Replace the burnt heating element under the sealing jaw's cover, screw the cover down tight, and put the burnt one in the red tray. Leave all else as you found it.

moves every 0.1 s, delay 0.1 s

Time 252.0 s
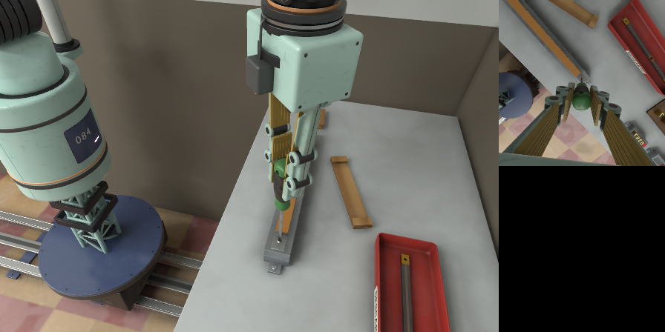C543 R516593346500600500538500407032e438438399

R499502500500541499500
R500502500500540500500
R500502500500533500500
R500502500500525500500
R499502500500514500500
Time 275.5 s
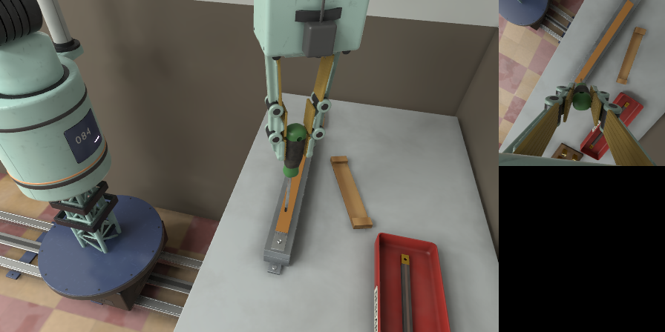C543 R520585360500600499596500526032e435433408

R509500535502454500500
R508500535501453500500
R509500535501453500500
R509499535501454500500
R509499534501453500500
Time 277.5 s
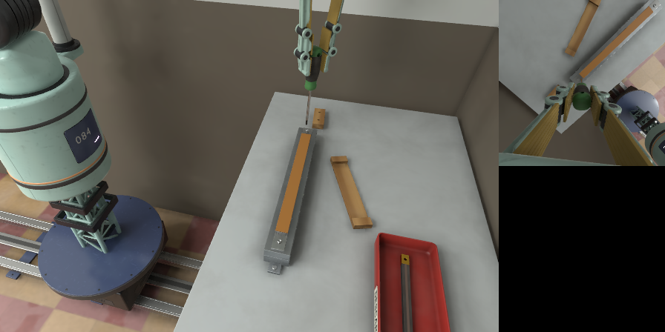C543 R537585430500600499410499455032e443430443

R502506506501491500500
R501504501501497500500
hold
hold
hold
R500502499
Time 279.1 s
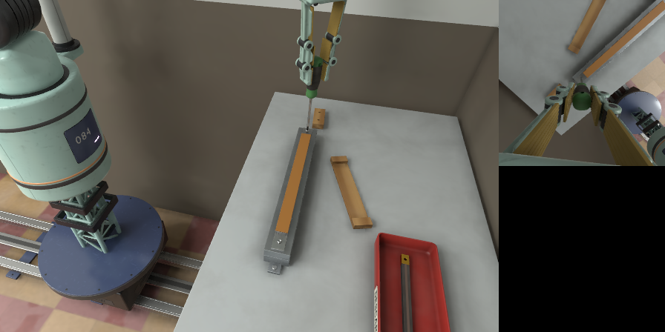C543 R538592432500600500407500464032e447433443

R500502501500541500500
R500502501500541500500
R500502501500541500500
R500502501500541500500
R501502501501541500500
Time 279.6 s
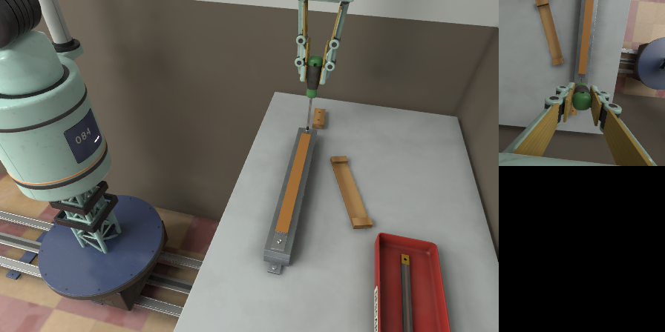C543 R538592432500600499407500536032e447433444

R501502501501541500500
R501502501500541500500
R501502501500542500500
R501502501501541500500
R501502500501541499500
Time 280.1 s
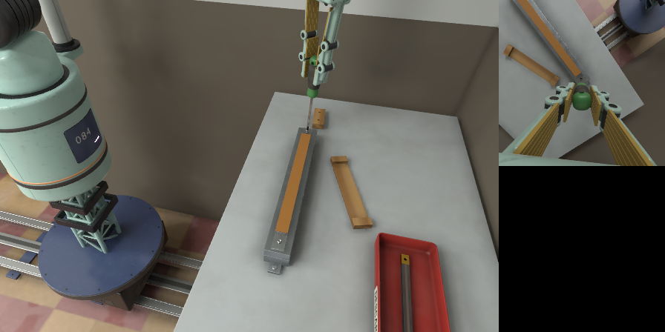C543 R538592433500600499456501590032e448433444

R501502500501541499500
R501502501501542499500
R501502501501542500500
R501502500501541500500
R501502500501541500500
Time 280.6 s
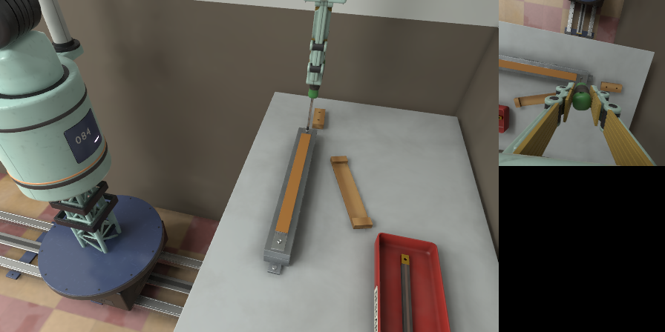C543 R539592433500600499528501596032e448433444

R501502500501541499500
R501502500501541499500
R501502500501541499500
R502502499501541499500
R501502499501541499500
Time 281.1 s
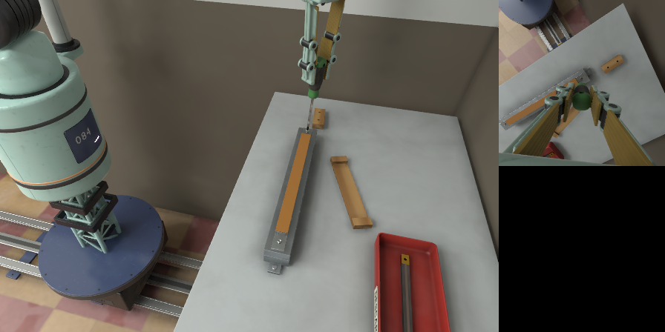C543 R539592433499600499585501552032e448434444

R501502499501541499500
R501502499501541499500
R501502499500541499500
R501502499500541499500
R500502499500541499500
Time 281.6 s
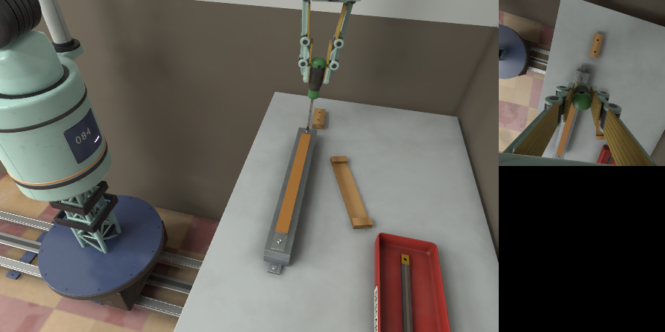C543 R540592432499600500598501481032e449434444

R500502498500541499500
R500502498500541499500
R500502499500542499500
R500502499499542499500
R500502499499541499500
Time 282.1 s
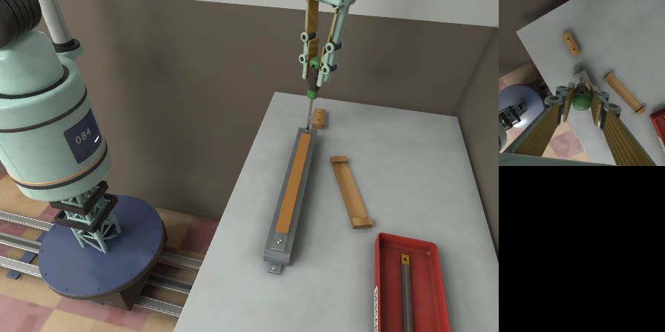C543 R539592432499600500553501415032e448434443

R500502499499540499500
R499502499500533500500
R499502499500524500500
R500502500499513500500
R500502500499505500500
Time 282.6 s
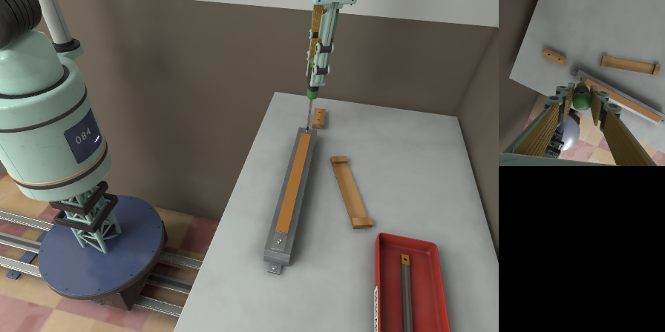C543 R539592431500600501506501400032e448434443

hold
hold
R500500500500493500500
R500498501499485500500
R500498501499473500500
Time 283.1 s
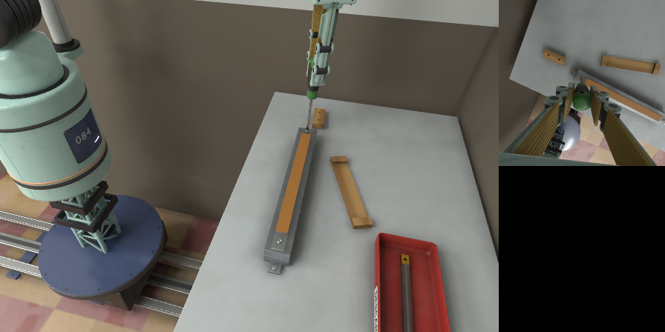C543 R539592432500600500511500401032e448434443

R500498500500463500500
R501500500500458500500
R501500500500458500500
R501500501500458500500
R501500501500458500500
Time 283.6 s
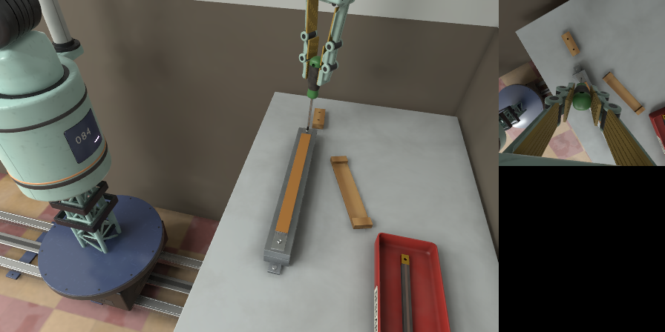C543 R539592432500600500571500429032e448434444

R500500501500458500500
R500500501500458500500
R500499501500458499500
R500500501500458500500
R500500501500458500500
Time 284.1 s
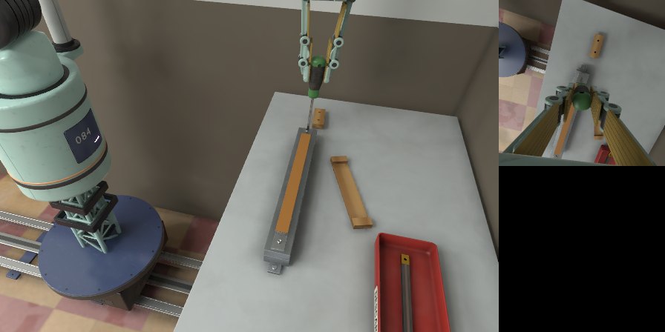C543 R539592432500600500600500498032e448434444

R500500501500458500500
R499500501500457500500
R499500501500457499500
R499500500500458499500
R500500500500458500500
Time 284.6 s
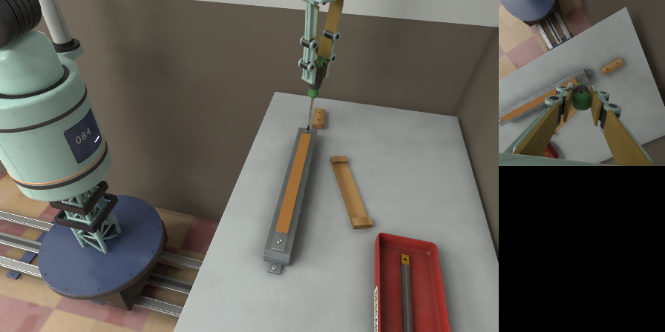C543 R539592433500600500573500569032e448433444

R500500500500457500500
R499500500500457500500
R498500500500458499500
R499500500500458499500
R499500500500457500500
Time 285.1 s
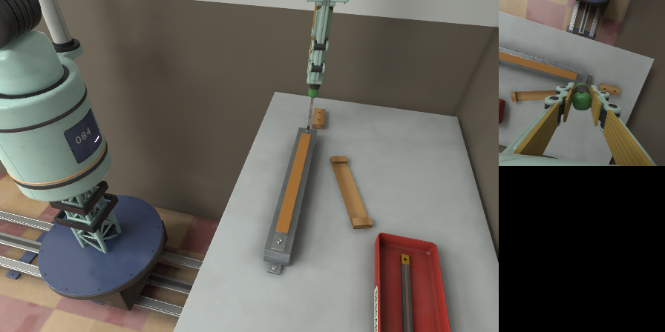C543 R538592433501600500497500600032e447433444

R500500500500457501500
R499500500500458500500
R500500499500458500500
R499500499500458500500
R500500499500457500500
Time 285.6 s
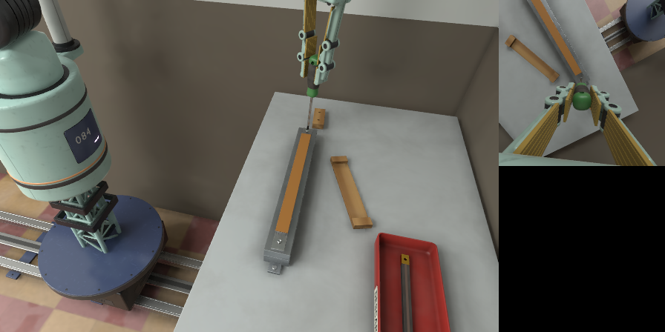C543 R538592433500600500433500574032e447433444

R500500499500457500500
R500499499500458500500
R500500499500458500500
R500500499500459500500
R500500499500466500500
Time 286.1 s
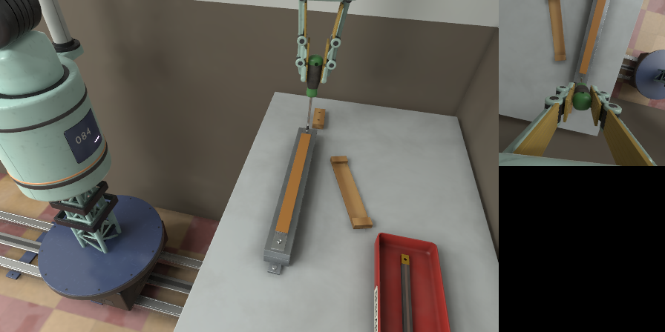C543 R538592432500600500400500507032e447433444

R500500499500476500500
R500501500500491500500
R500503500500506500500
R500503501500522500500
R500502501500534500500
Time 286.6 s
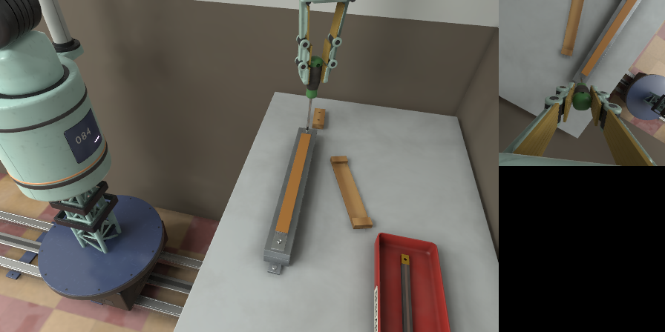C543 R538592432500600500401500487032e447433443

R500502501500540500500
R500502501500541500500
R500502501500541500500
R500502501500541500500
R500502501500541500500
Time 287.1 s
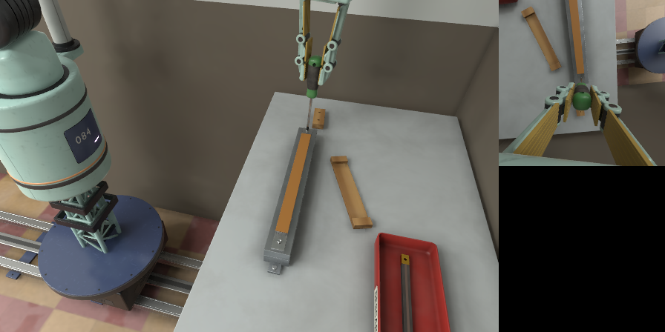C543 R538592432500600500416500554032e447433444

R500502501501541500500
R501502501501541500500
R501502500501541500500
R501502501500541500500
R501502500500541499500
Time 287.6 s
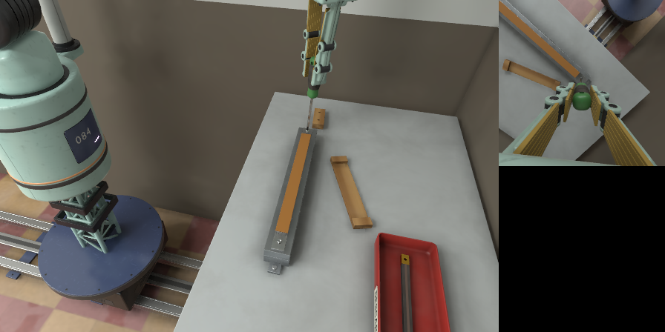C543 R538592433500600500474500597032e448433444

R501502500500541499500
R501502500501541499500
R501502500501541500500
R501502500501541500500
R501502500501541499500
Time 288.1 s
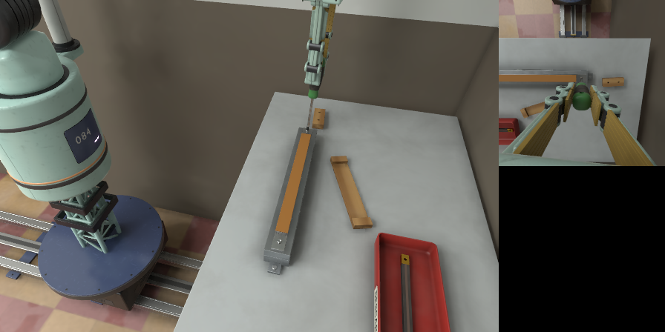C543 R539592433500600499545501589032e448434444

R501502500501541499500
R501502500501541499500
R501502499501540499500
R500502499501541499500
R501502499500541499500
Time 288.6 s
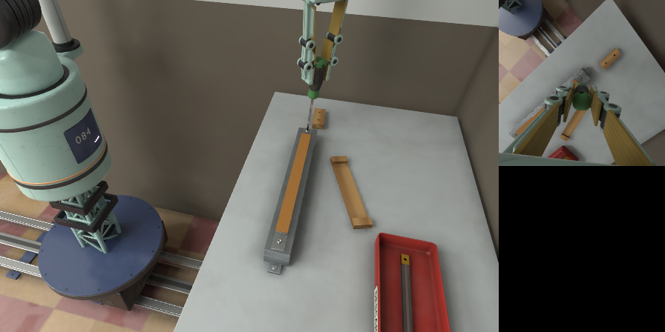C543 R539592433500600500596501530032e448434444

R501502499500541499500
R501502499500541499500
R500502499500541499500
R500502499500541499500
R500502499500541499500
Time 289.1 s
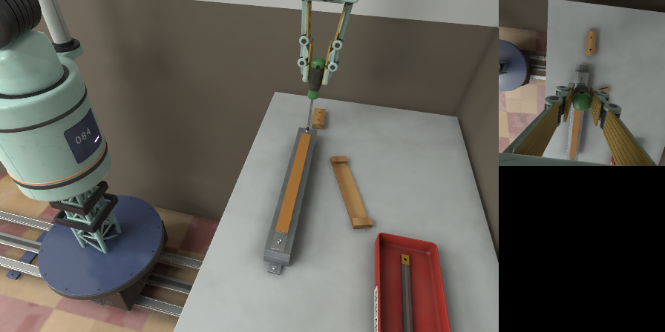C543 R540592432499600500594501465032e449434444

R500502499500541499500
R500502499500540499500
R499502499500541499500
R499502499500541499500
R499502499500540499500
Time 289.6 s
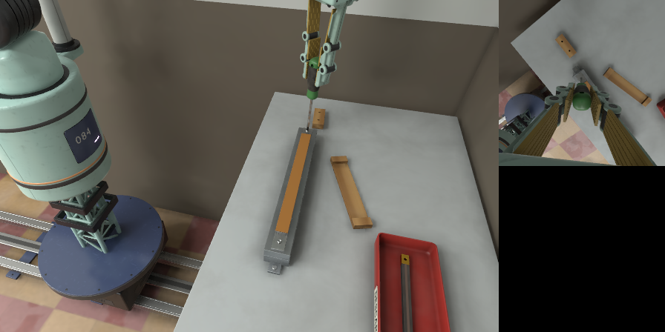C543 R539592432500600500546500411032e448434444

R500502499500533500500
R500502499500524500500
R500502500500513500500
hold
hold
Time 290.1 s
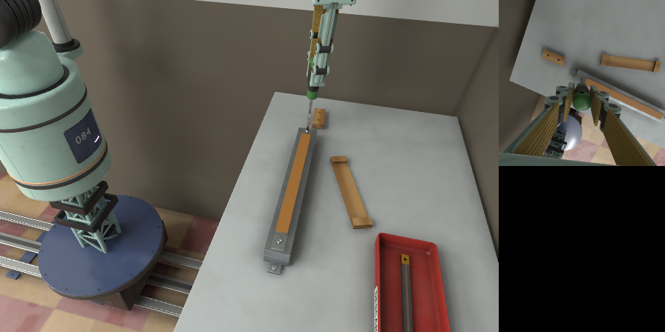C543 R539592432499600500504500400032e448434443

hold
R500500500500494500500
R500498500500486500500
R500498500500473500500
R500498500500463500500
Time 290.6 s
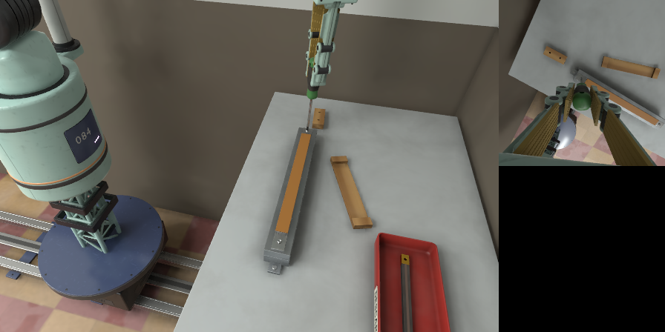C543 R539592432500600500518500402032e448434443

R501500501500459500500
R501500501500458500500
R501500501500458500500
R500499501500458500500
R500500501500458500500
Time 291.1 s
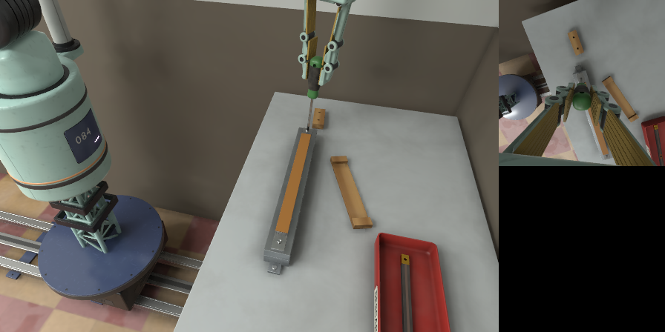C543 R540592432500600500580500441032e448434444

R500500501500457500500
R500500500500457500500
R500500500500458500500
R500500501500458500500
R500500501500457500500
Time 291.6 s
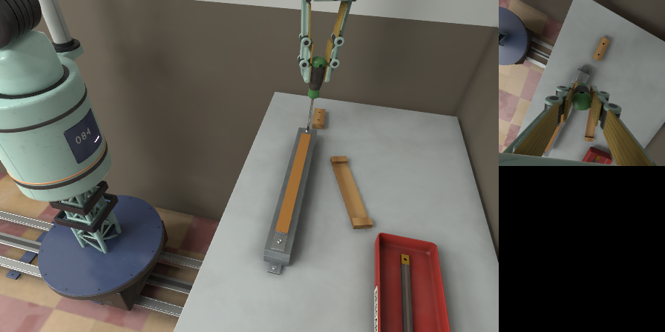C543 R539592432500600500599500514032e448434444

R499500501500457500500
R499500501500458499500
R499500501500458500500
R500499500500458500500
R500500500500457500500
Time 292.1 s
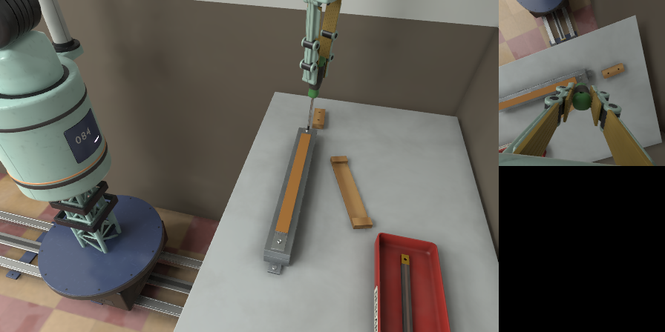C543 R539592433500600500561500579032e447433444

R499500500500457500500
R498500500500458500500
R499500500500458500500
R499500500500457500500
R499500500500458500500
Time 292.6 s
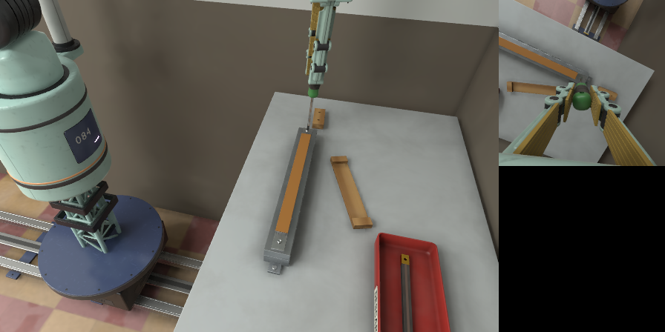C543 R538592433500600500488500599032e447433444

R499500500500458500500
R500500499500457500500
R500500499500457500500
R500500499500458500500
R499500499500458500500
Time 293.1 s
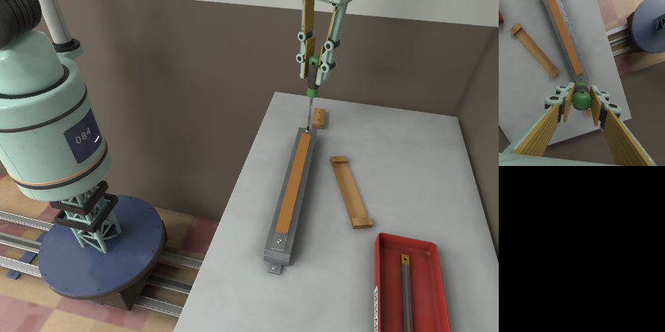C543 R538592433500600500422500563032e447433444

R500499499500458500500
R500499499500457500500
R500499499500459500500
R500500499500466500500
R500501499500476500500
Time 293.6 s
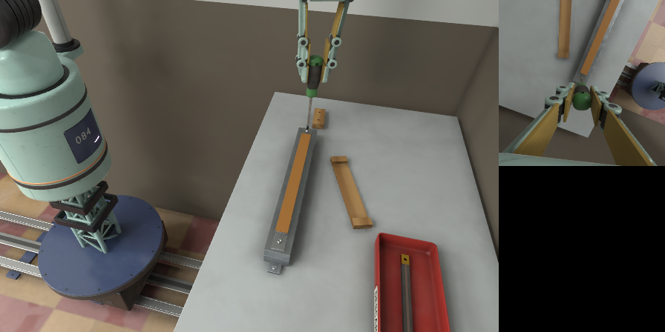C543 R538592432500600500400500493032e447433444

R500502500500491500500
R500503501500506500500
R500503501500522500500
R500502501500534500500
R500502501500540500500
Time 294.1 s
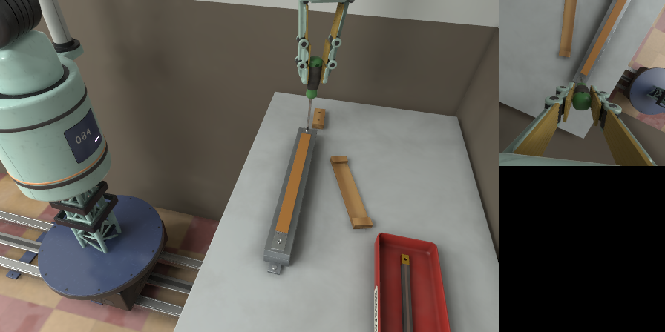C543 R538592432500600500400500499032e447433444

R500502501500541500500
R500502501500541500500
R500502500501540500500
R500502500501541500500
R501502500501541500500
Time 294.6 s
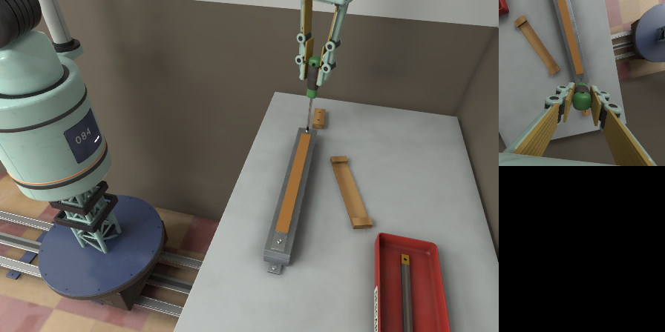C543 R538593432500600500430500571032e447433444

R501502501500541500500
R501502501500541500500
R500502501500541500500
R501502500501541499500
R501502500501541499500
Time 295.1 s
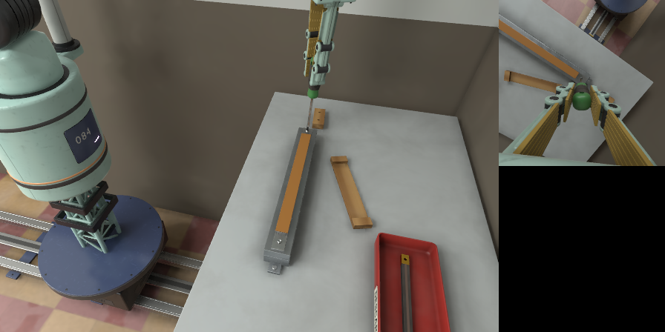C543 R539593433500600499488501599032e448433444

R501502500501541500500
R501502501500541500500
R501502500500541500500
R500502500501541499500
R501502499501541499500
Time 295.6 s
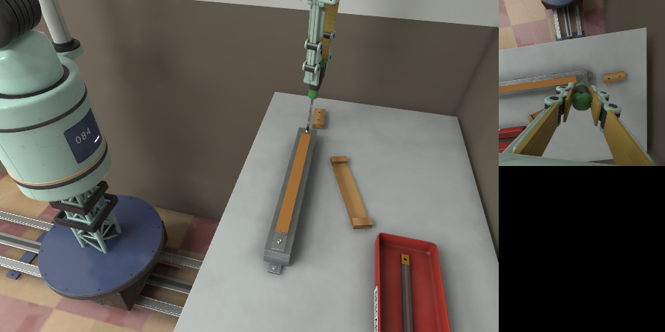C543 R539593433500600499563501577032e448434444

R501502499501541499500
R501502500501541500500
R501502499501541499500
R500502499501541499500
R500502499500540499500
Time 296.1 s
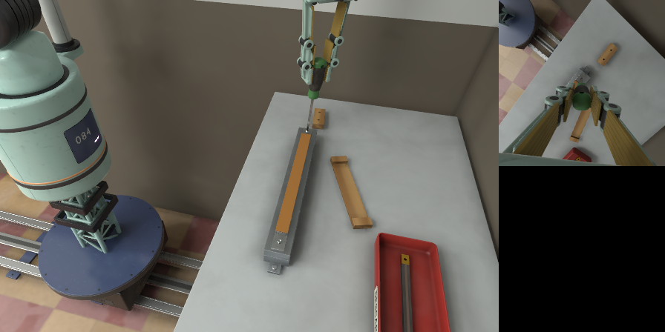C543 R539593433499600500597501522032e449434444

R500502499500541499500
R500502499500541499500
R500502499500541499500
R500502499500541499500
R500502499500541499500
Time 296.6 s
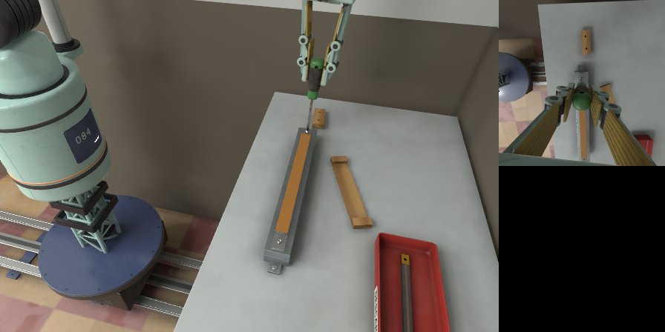C543 R539593432499600500587500451032e449434444

R500502499500541499500
R500502499500541499500
R500502499500541499500
R499502499500539499500
R499502499500533500500
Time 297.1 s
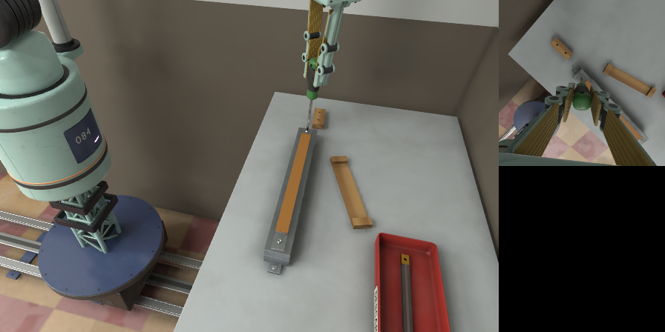C543 R539593432500600500533500406032e448434444

R499502500500525500500
R500502500500514500500
hold
hold
R500500500500493500500
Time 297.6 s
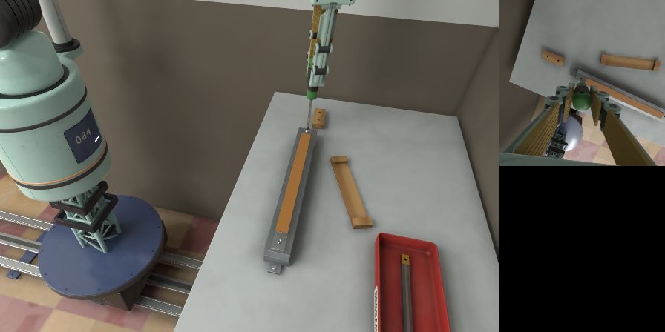C543 R539593432500600500504500400032e448434443

R500498500500485500500
R500498500500473500500
R501498501500463500500
R501500501500458500500
R501500501500458500500
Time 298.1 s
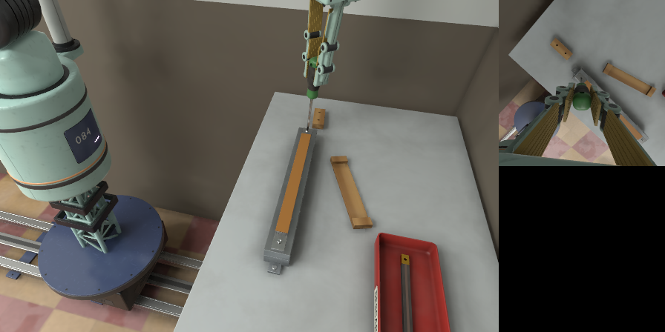C543 R539592432500600500546500411032e448434443

R500500501500458500500
R500499501500458500500
R500499501500457500500
R500500501500458500500
R500500501500458500500
